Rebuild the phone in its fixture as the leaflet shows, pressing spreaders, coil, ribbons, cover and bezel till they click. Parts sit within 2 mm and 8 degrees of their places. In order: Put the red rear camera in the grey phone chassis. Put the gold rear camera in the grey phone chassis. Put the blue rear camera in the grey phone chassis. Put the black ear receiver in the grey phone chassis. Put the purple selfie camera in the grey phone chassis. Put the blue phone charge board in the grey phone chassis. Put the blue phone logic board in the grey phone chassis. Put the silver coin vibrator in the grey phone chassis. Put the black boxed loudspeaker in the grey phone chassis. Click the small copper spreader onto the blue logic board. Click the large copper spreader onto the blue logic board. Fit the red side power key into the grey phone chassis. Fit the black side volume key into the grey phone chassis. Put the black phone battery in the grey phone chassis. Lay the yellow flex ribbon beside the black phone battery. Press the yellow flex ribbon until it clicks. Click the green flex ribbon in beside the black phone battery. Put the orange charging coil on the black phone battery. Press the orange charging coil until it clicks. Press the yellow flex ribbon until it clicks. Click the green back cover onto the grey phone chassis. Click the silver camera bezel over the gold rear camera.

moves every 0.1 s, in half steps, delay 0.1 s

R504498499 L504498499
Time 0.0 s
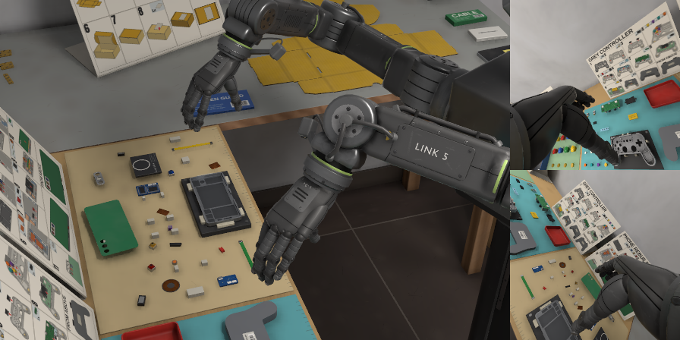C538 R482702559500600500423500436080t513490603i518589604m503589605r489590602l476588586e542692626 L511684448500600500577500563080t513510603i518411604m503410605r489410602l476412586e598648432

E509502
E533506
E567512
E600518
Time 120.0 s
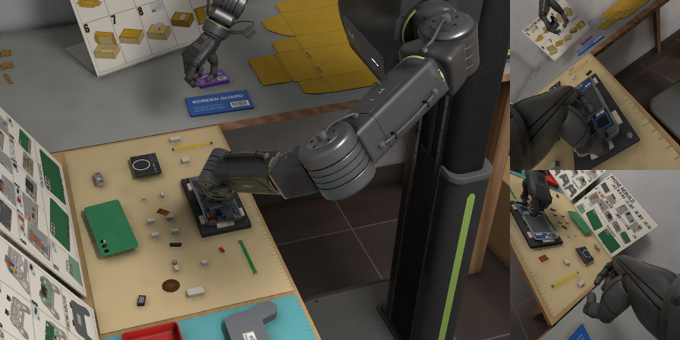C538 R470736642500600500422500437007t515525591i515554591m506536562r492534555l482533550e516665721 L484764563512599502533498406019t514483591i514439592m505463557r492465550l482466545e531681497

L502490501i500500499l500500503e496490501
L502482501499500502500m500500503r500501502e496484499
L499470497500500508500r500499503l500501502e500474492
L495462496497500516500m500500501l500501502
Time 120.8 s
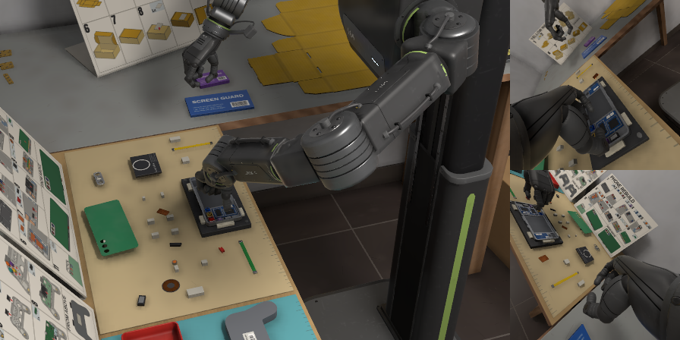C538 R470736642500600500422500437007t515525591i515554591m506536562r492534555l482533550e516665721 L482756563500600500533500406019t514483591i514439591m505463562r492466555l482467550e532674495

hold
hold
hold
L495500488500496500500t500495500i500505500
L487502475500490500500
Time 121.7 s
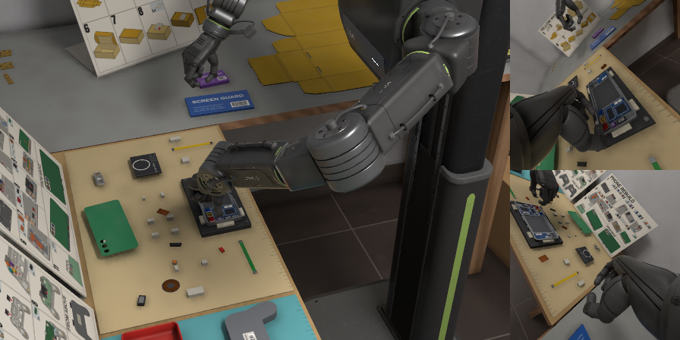C538 R470736642500600500422500437007t515525591i515554591m506536562r492534555l482533550e516665721 L476756553500600500547500412010t514477591i515446591m505463562r492466555l482467550e535674492

L436504404499456502500t501497500i500501500e509500492
L434506402499456502500t501500500e505504497
L437506405499458502500t500498499i500503499m500500499r500500499l501500499e504508499
L443508413499462502500t500499500i500501500m499500500r499500500l501500500e499512504
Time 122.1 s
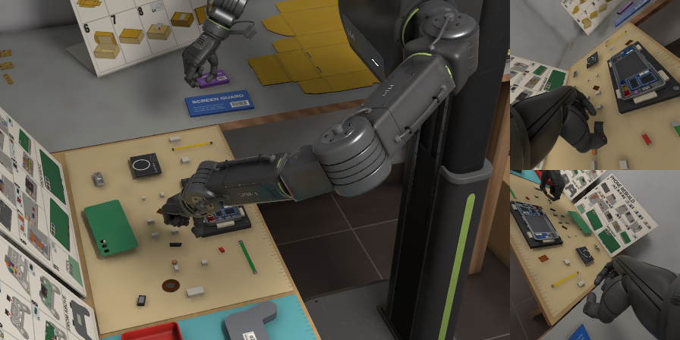C538 R470736642500600500422500437007t515525591i515554591m506536562r492534555l482533550e516665721 L465757537500600500567500426007t515476591i515448591m505463562r492466555l482467550e536675491

L458516434499470502500t500499499i500501499m499500500
L473524458t500497499i500502499m500500498r500500498l500500499
L489520482500490500500t500499500i500499500m500500501r500500501l500500501
Lr500500501l500500501
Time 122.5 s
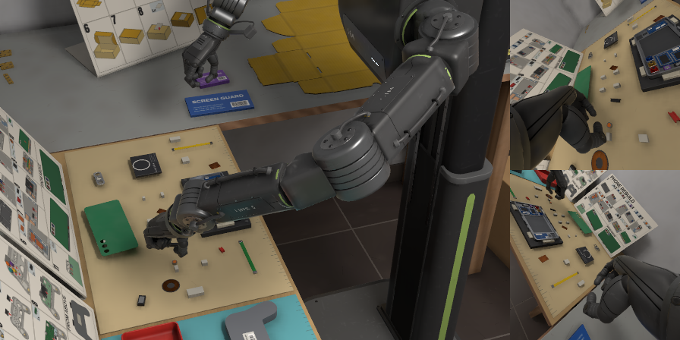C538 R470736642500600500422500437007t515525591i515554591m506536562r492534555l482533550e516665721 L459761529500600500576500435004t515473590i515449590m505464561r492466554l482467549e536678493

L501502498i500498501m500500501
hold
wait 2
L507510504
L512520508
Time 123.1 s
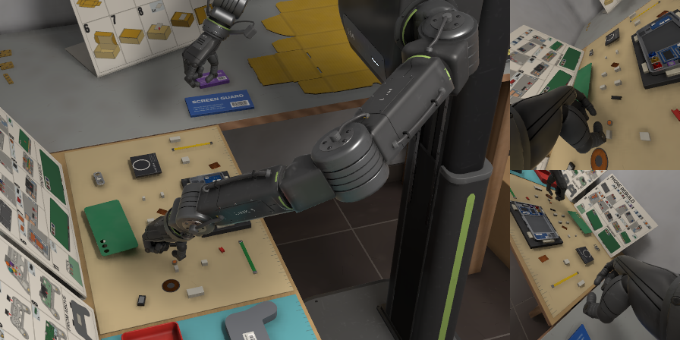C538 R470736642500600500422500437007t515525591i515554591m506536562r492534555l482533550e516665721 L459761528500600500577500436005t514473590i515447591m505464562r492466556l482467550e536679493

L513530511
L510532509
L506528506499500502500
L505522504
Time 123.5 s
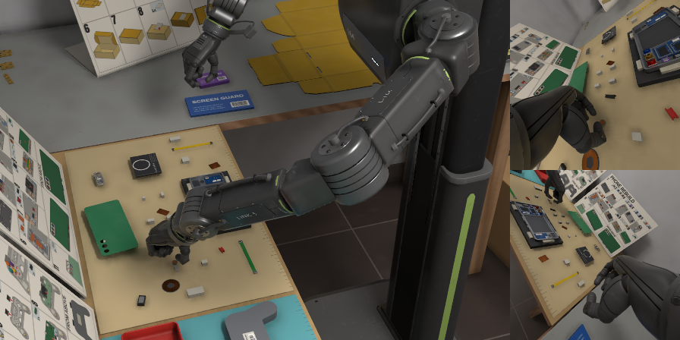C538 R470736642500600500422500437007t515525591i515554591m506536562r492534555l482533550e516665721 L460766530500600500577500436005t514473590i515447591m505464562r492466556l482467550e536682494

L504512501
hold
L502502501
hold
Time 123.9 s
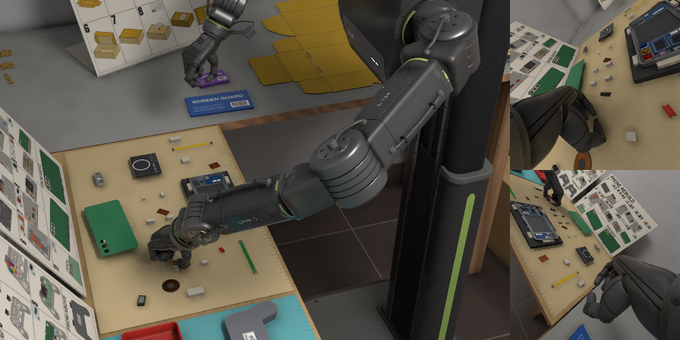C538 R470736642500600500422500437007t515525591i515554591m506536562r492534555l482533550e516665721 L460768530499600500577500436005t514473590i515447591m505464562r492466556l482467550e536683494

Lt500495500i500505500
hold
Li500505500
Lt500497500i501505500
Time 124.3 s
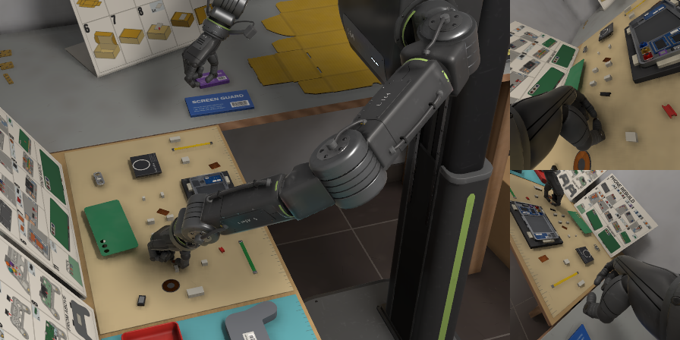C538 R470736642500600500422500437007t515525591i515554591m506536562r492534555l482533550e516665721 L460769530499600500577500436000t514470591i515451592m505464562r492466556l482467550e535683494

Lt500500499i500502499r500500499
Lm500500498r500500498l500500498
L503496499r500500497
L503488499t501497499i501503499m500500498l500500498
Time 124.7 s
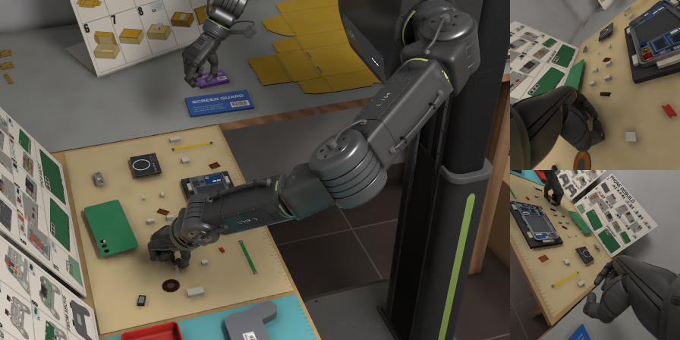C538 R470736642500600500422500437007t515525591i515554591m506536562r492534555l482533550e516665721 L460768530499600500577500436000t514471590i515452592m505464560r492466554l482467549e535683494

L503482499m500500498l500499498
L502478501r500499499
L502480501
L502486501
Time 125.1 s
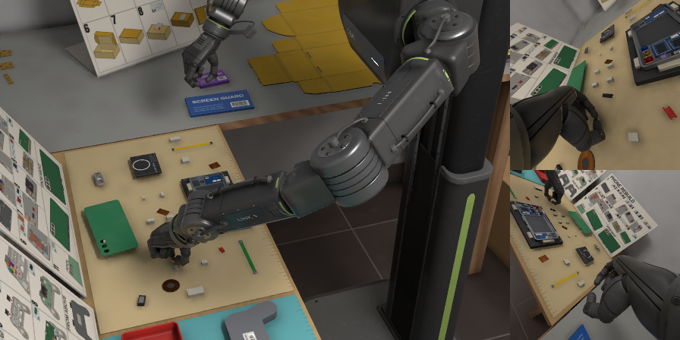C538 R470736642500600500422500437007t515525591i515554591m506536562r492534555l482533550e516665721 L460766530499600500577500436000t515470591i516452592m505464559r492465552l482466547e536681493

hold
hold
hold
L503484503e496484499
L505470510
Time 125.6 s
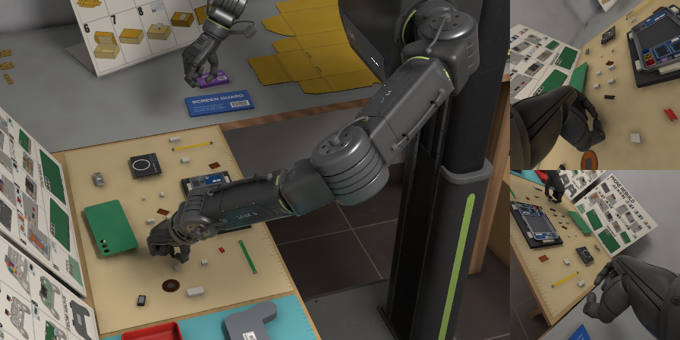C538 R470736642500600500422500437007t515525591i515554591m506536562r492534555l482533550e516665721 L460765530499600500577500436000t515470591i516452592m505464559r492465552l482466547e536680493

L510462537504500499500
L516468570509500499500
L523478601513502500500e466466521
L527488622515502498500e456470532
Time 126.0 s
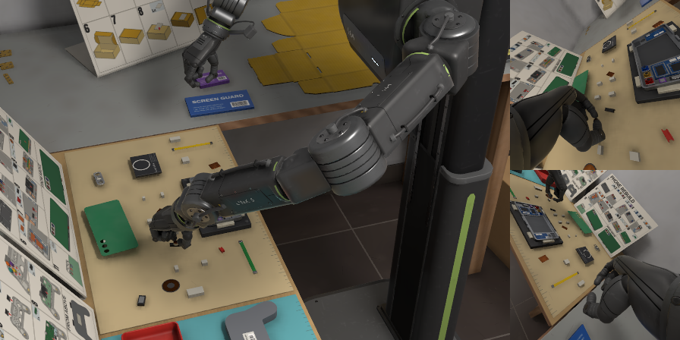C538 R470736642500600500422500437007t515525591i515554591m506536562r492534555l482533550e516665721 L462760539500600503577503436000t515470591i516452592m505464559r492465552l482466547e533674494

L530494631517502499500e463492532
L532498634517500499500e474524530
L532498634517500499500
L532498634519500500500
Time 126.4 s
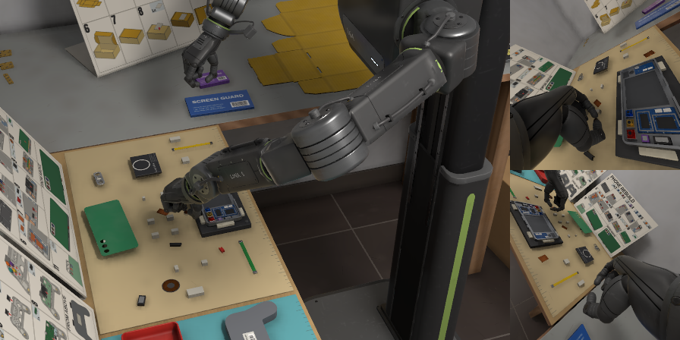C538 R470736642500600500422500437007t515525591i515554591m506536562r492534555l482533550e516665721 L466759561500599512576508436000t515470591i516452592m505464559r492465552l482466547e528675499

L532498632519500500500
L530500625516500501500
L525504602515500500500
L518508577512500502500
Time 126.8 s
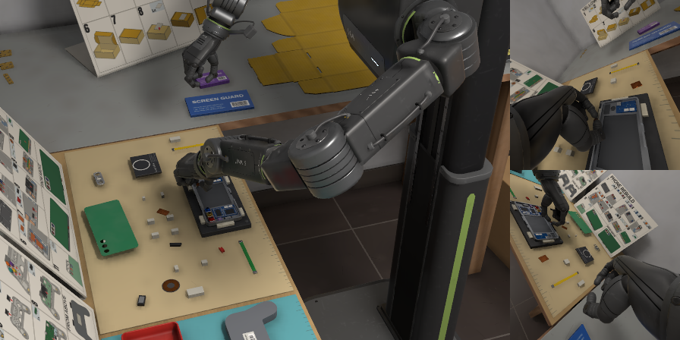C538 R470736642500600500422500437007t515525591i515554591m506536562r492534555l482533550e516665721 L471759583501598521576513436000t515470591i516452592m505464559r492465552l482466547e528688504

L511512545
L506514521
L503514505
L500512500
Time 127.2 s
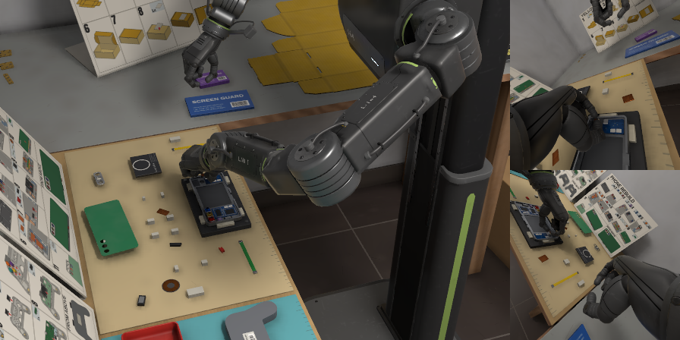C538 R470736642500600500422500437007t515525591i515554591m506536562r492534555l482533550e516665721 L472762588500597524576516437000t515470591i516452592m505464559r492465552l482466547e528693507

hold
hold
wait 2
L501504496500498500500
L499510496
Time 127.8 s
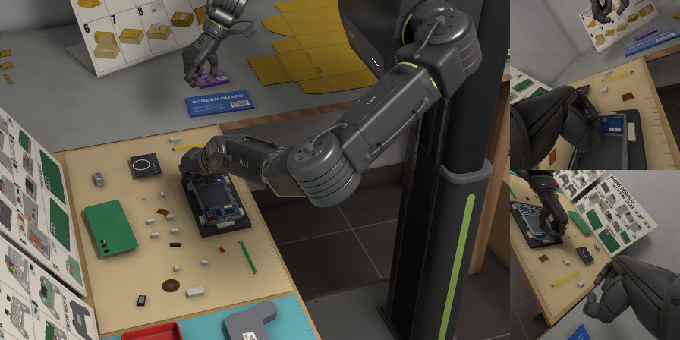C538 R470736642500600500422500437007t515525591i515554591m506536562r492534555l482533550e516665721 L471763589500597525576516437000t515470591i516452592m505464559r492465552l482466547e528693507

hold
hold
L503502497
L504500495
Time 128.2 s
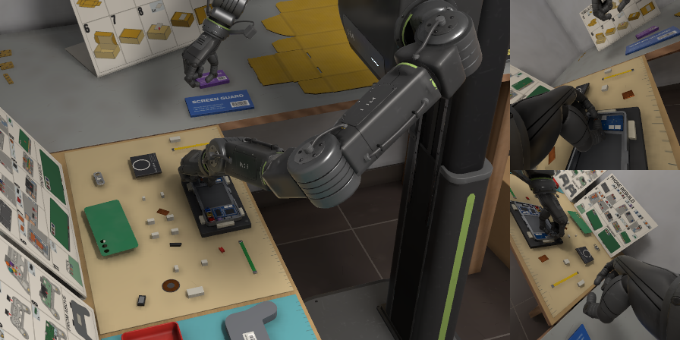C538 R470736642500600500422500437007t515525591i515554591m506536562r492534555l482533550e516665721 L471764588500597525577516438000t515470591i516452592m505464559r492465552l482466547e528694507

hold
Lt501498499i500502499
Lt500499500i500501500
Lt500501500i500499500
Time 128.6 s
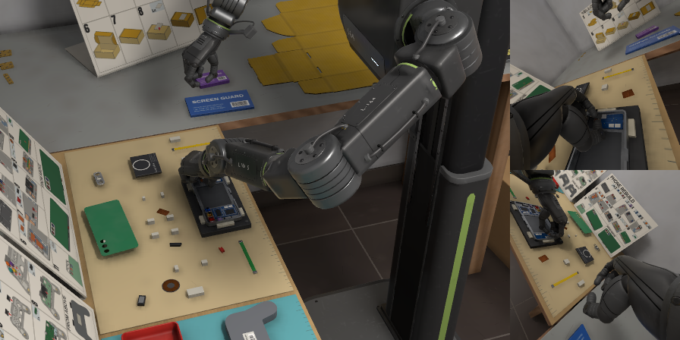C538 R470736642500600500422500437007t515525591i515554591m506536562r492534555l482533550e516665721 L471764588500597524577516438000t515470591i516452592m505464559r492465552l482466547e528694507

Lt500502500i500498500
Lt500503500
L503498499t500501500i500497500m500500502r500500501l500500501
L503496499498500499500i499498500m500500503r500500502
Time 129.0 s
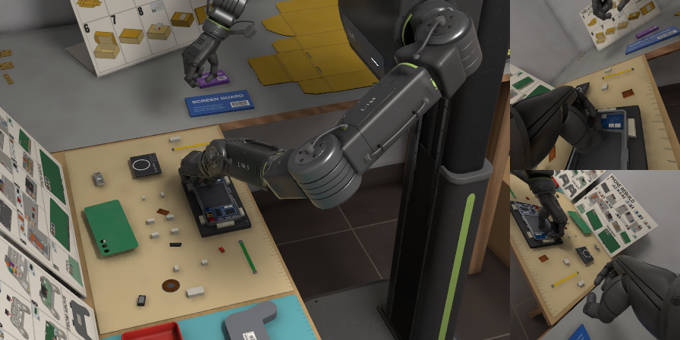C538 R470736642500600500422500437007t515525591i515554591m506536562r492534555l482533550e516665721 L471764588500597524577516438003t515473591i516450592m505464559r492465552l482466547e528694507

L501486498l500500501
L501476498494500500500m500500502r500500502l500500501
L499468497481500500500
L497468497470500501500
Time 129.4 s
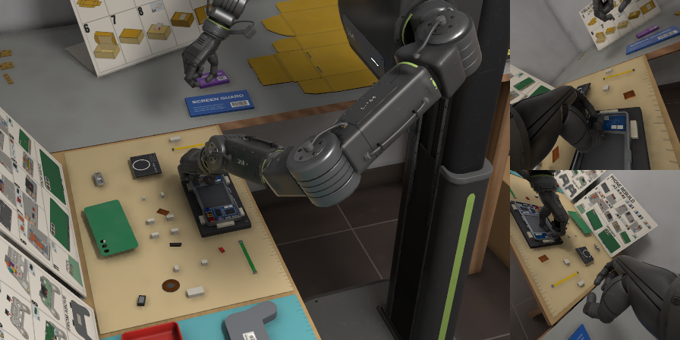C538 R470736642500600500422500437007t515525591i515554591m506536562r492534555l482533550e516665721 L471761587500598521577513437003t515472591i515449592m505464562r492465555l481466548e527692507

L495470494464500501500r500501501l501500501
L495472494466500502500e469462520
L498480493475500500500
Ll500501501
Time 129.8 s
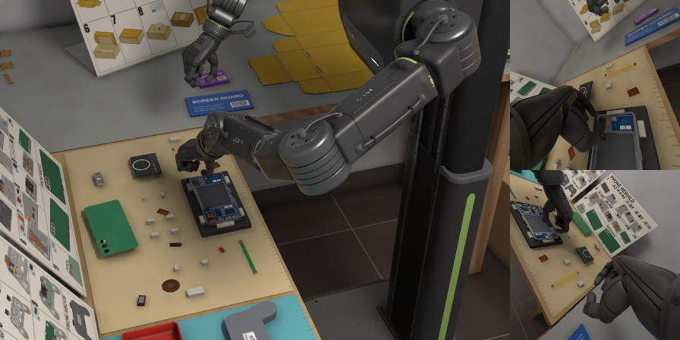C538 R470736642500600500422500437007t515525591i515554591m506536562r492534555l482533550e516665721 L470757586500600502577502436003t515472591i515449592m505464562r492466556l482466549e523687509

hold
L503498499
hold
hold
L498500485500496500500t500503499i500497499
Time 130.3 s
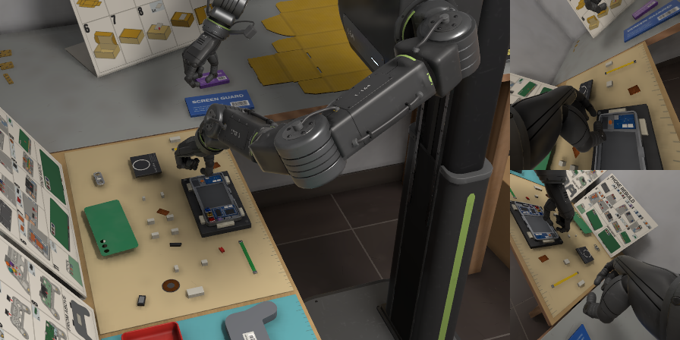C538 R470736642500600500422500437007t515525591i515554591m506536562r492534555l482533550e516665721 L469756586500600500577500436003t515472591i515449592m505464562r492466556l482467550e522686510

L492500464500492500500
L483502434499484502500t500502500
L475502406499478502500
L469502384500472500500
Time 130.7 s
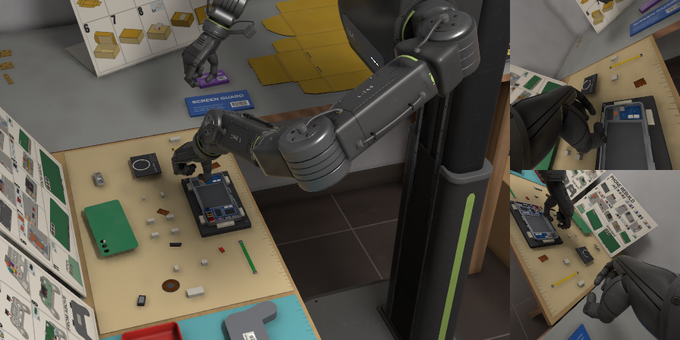C538 R470736642500600500422500437007t515525591i515554591m506536562r492534555l482533550e516665721 L467757577500600499581500442007t515475590i515446591m505464562r492466556l482467550e525685506

L467502370500468500500
L466502366500466500500e537486455
L468504362500466500500e536484459
L468502362500466500500e532484464
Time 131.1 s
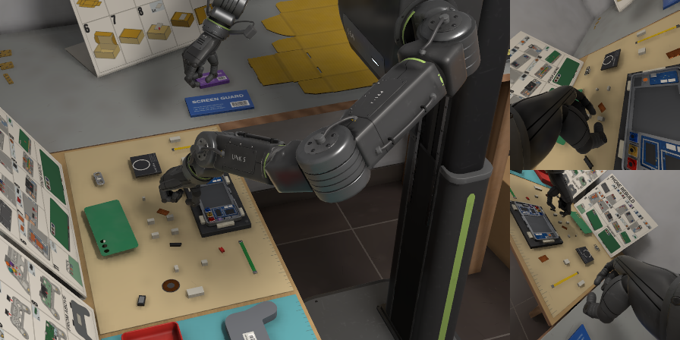C538 R470736642500600500422500437007t515525591i515554591m506536562r492534555l482533550e516665721 L461757555500600500591500458007t515475591i515446591m505464562r492466556l482467550e532683498

L466500360499466502500e531486468
L466500360499466502500e527486473
L464500359499466502500
L464500361500466500500
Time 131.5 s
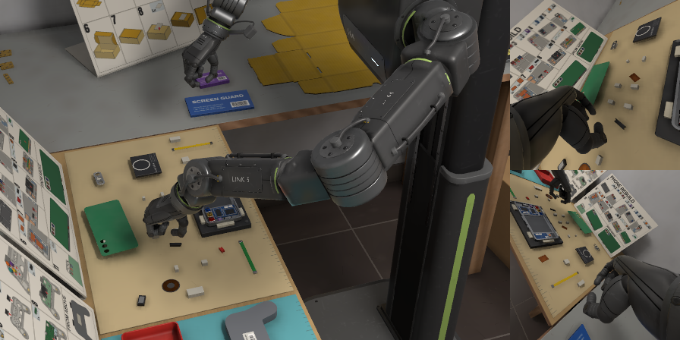C538 R470736642500600500422500437007t515525591i515554591m506536562r492534555l482533550e516665721 L456758532500600500597500476007t515475591i515446591m505464562r492466556l482467550e537681493

L461500362498466499500
L462500367497468501500
L467500379497470501500
L477510407499476502500
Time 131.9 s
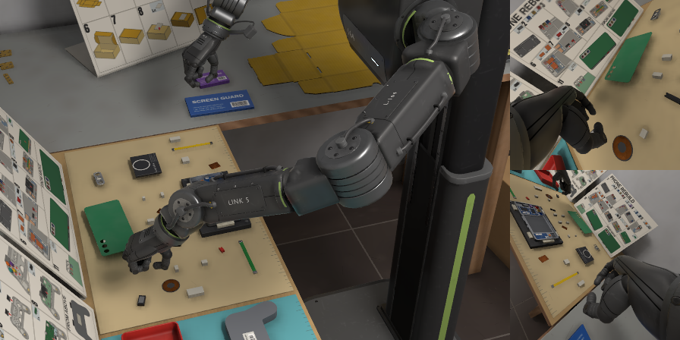C538 R470736642500600500422500437007t515525591i515554591m506536562r492534555l482533550e516665721 L449758510500600500600500494007t515475591i515446591m505464562r492466556l482467550e537681492

L487518441499484502500
L494518471
hold
hold
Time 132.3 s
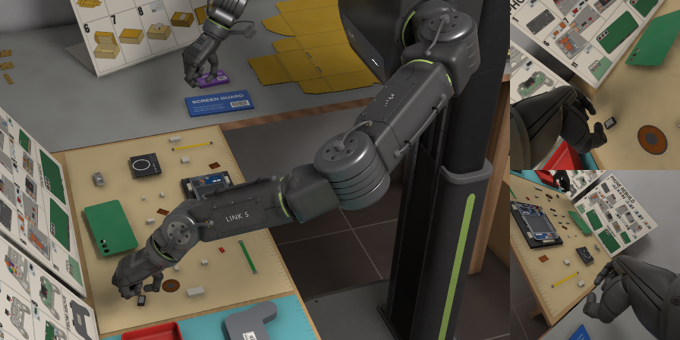C538 R470736642500600500422500437007t515525591i515554591m506536562r492534555l482533550e516665721 L447761503500600500600500501007t515475591i515446591m505464562r492466556l482467550e537683493

hold
hold
L503508505
L501518511
L502528515
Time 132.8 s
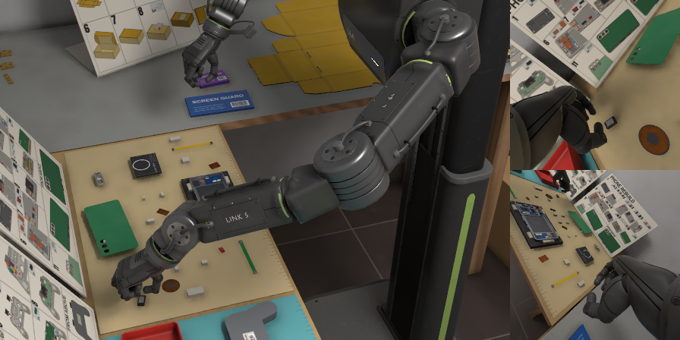C538 R470736642500600500422500437007t515525591i515554591m506536562r492534555l482533550e516665721 L447762503500600500600500501007t515475591i515446591m505464562r492466556l482467550e536683494

L501532517
L502530513e486512517
L502522507
L503514503
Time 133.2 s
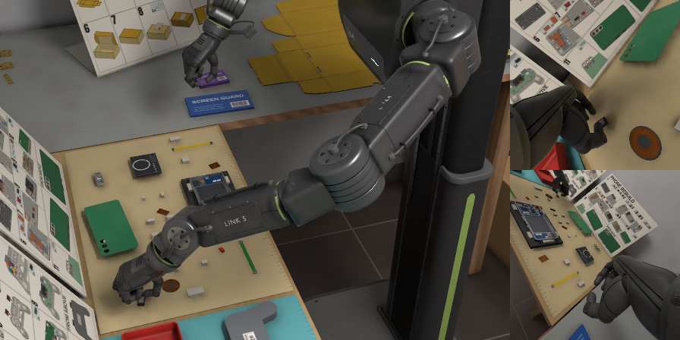C538 R470736642500600500422500437007t515525591i515554591m506536562r492534555l482533550e516665721 L447767505500600500600500501007t515475591i515446591m505464562r492466556l482467550e535686496

hold
hold
hold
Lt500497500i500502500
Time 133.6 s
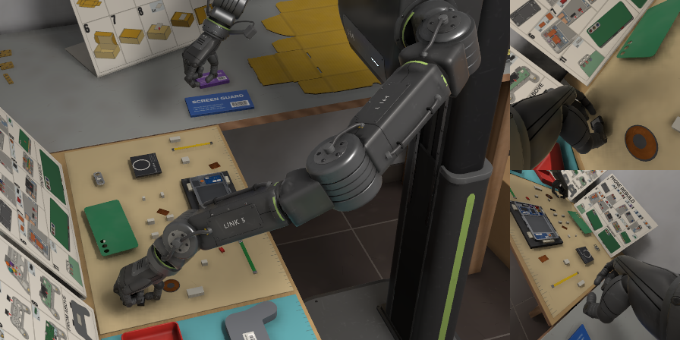C538 R470736642500600500422500437007t515525591i515554591m506536562r492534555l482533550e516665721 L447768505500600500600500501007t515475591i515446591m505464562r492466556l482467550e534686496

Lt499494500i500505500
hold
Lt500497500i501505500
Lt500502499i500501499
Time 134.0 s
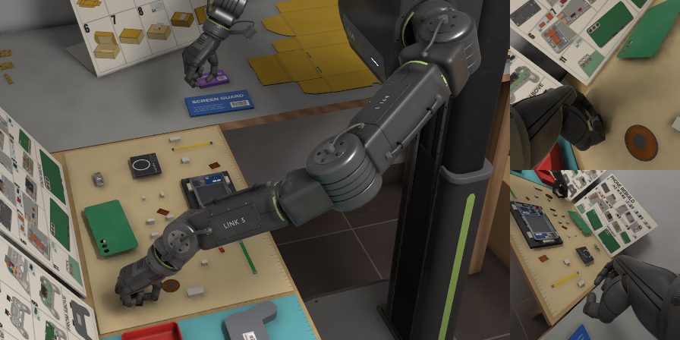C538 R470736642500600500422500437007t515525591i515554591m506536562r492534555l482533550e516665721 L447768505500600500600500501001t514471591i515449592m505464562r492466556l482467550e534686496

Lt500501499i500502499m500500499r500500498l500500499
L502498501t500499499i500503499m500500498l501500498
L502492501m500500498r500500498
L502484501m500500498r500500498l500500498
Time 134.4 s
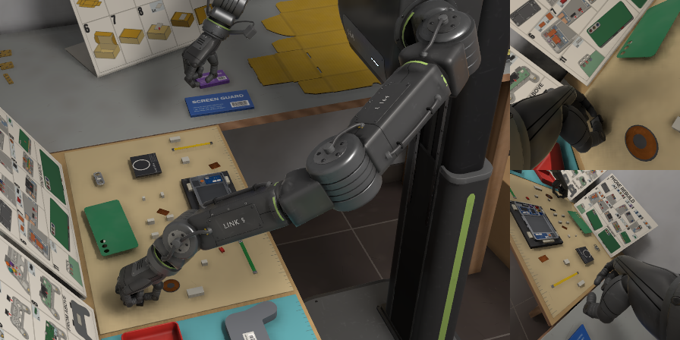C538 R470736642500600500422500437007t515525591i515554591m506536562r492534555l482533550e516665721 L447768505500600500600500501002t514472590i515450592m505464560r492467554l482467549e534686496

L502478501m500500498r500499498
L502478501t501497499l500499499
L502484501
hold
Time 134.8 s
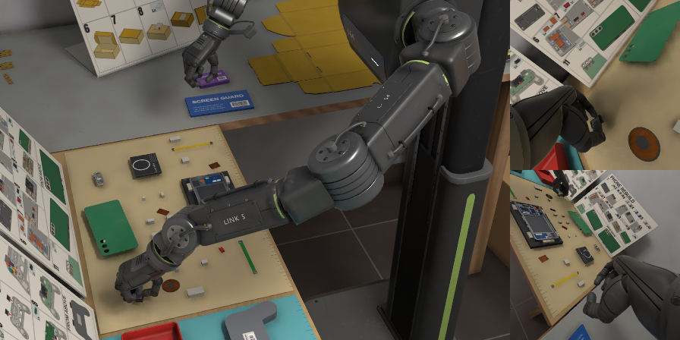C538 R470736642500600500422500437007t515525591i515554591m506536562r492534555l482533550e516665721 L447765505500600499600500501002t515472591i515451592m505464559r492466552l482466547e535684495

L504496501
hold
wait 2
L503482503
L503470509
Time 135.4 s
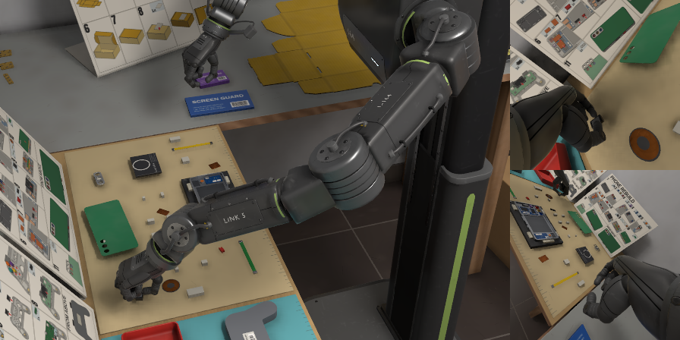C538 R470736642500600500422500437007t515525591i515554591m506536562r492534555l482533550e516665721 L447765505500600500600500501002t515472591i515451592m505464559r492466552l482466547e535684495

L511466539502498501500
L522474572505494504500
L531484602506490506500
L536492618510488509500
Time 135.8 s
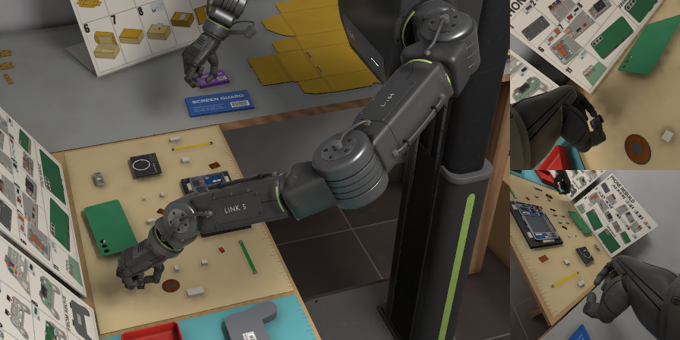C538 R470736642500600500422500437007t515525591i515554591m506536562r492534555l482533550e516665721 L449760513499600501600501503002t515472591i515450592m505464559r492466552l482466547e537683493

L539498630509486511500
L539498636511486512500e501544517
L539498638511486512500e494548527
L539498636511486512500e487548534
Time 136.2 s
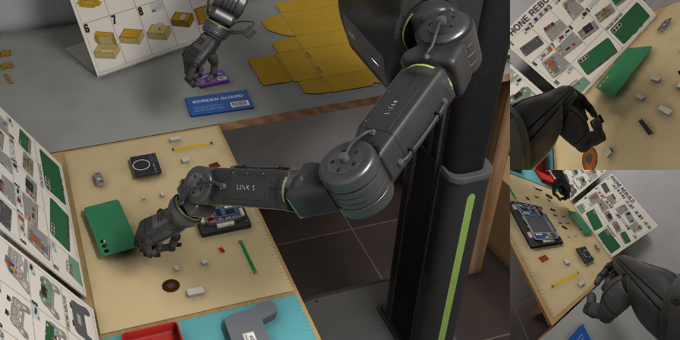C538 R470736642500600500422500437007t515525591i515554591m506536562r492534555l482533550e516665721 L455760534493600505599507511002t515472591i515450592m505464558r492466552l482466547e539690495

L540498634509486511500e485550541
L541498630509486511500e483552547
L540498628509486511500e481554555
L538498627510486509500e478554562
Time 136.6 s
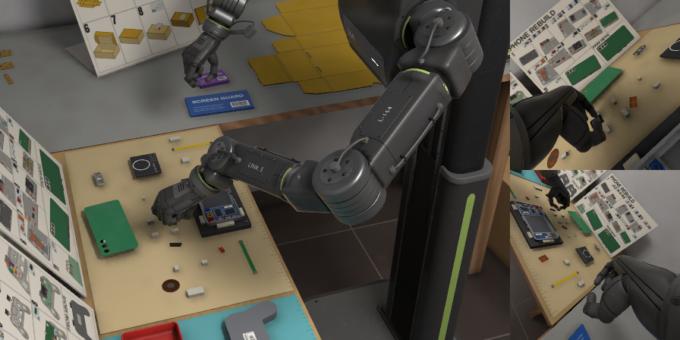C538 R470736642500600500422500437007t515525591i515554591m506536562r492534555l482533550e516665721 L460759556486599510597512519002t515472591i515450592m505464558r492466552l482466547e536698502

L536498626510486509500e475554572
L533498623510486509500e476550578
L531500608510488509500e481544574
L526502586506492508500t499498499i501503498
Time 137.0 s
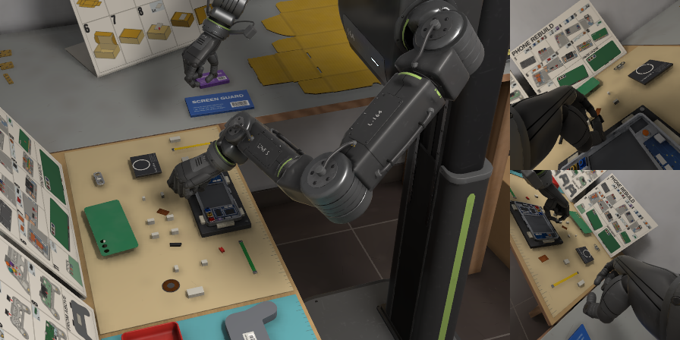C538 R470736642500600500422500437007t515525591i515554591m506536562r492534555l482533550e516665721 L465759578480597513595516528002t515472591i515450592m505464558r492466552l482466547e532707514

L517508552505494506500
L509514524
L504516508
L504514501
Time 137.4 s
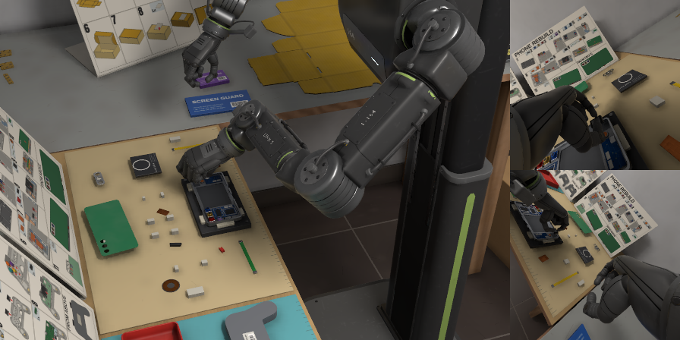C538 R470736642500600500422500437007t515525591i515554591m506536562r492534555l482533550e516665721 L468761586476596515593518532002t514472591i516451591m505464558r492466552l482466547e532710519

hold
hold
hold
hold
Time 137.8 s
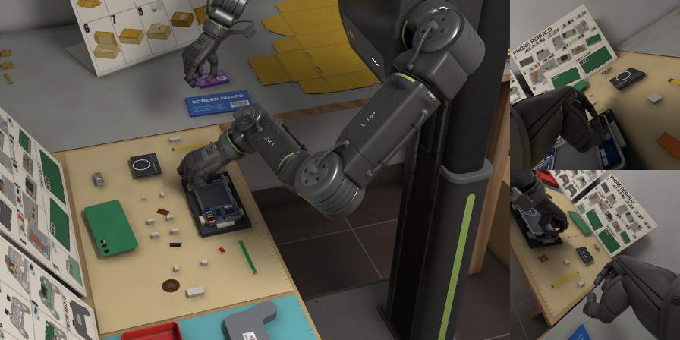C538 R470736642500600500422500437007t515525591i515554591m506536562r492534555l482533550e516665721 L468762587476596515593518532002t514472591i516451591m505464558r492466552l482466547e532711520

hold
L501498498
hold
L501498498
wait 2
L503500497508498500500
L505502497518496503500
L505504497524496503500
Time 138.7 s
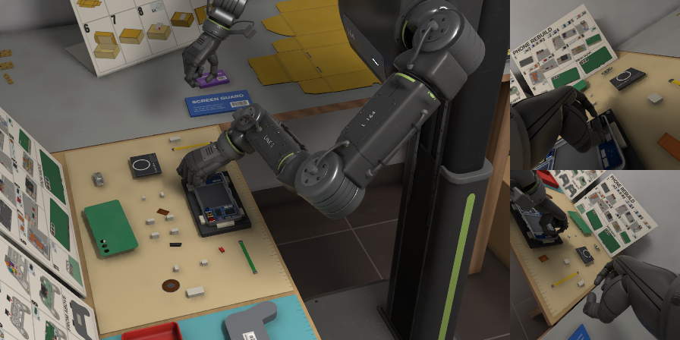C538 R470736642500600500422500437007t515525591i515554591m506536562r492534555l482533550e516665721 L468762587476596517593517532002t514472591i516451591m505464558r492466552l482466547e533711519

L504504499526496504500
L503502499520496502500
hold
L505500497
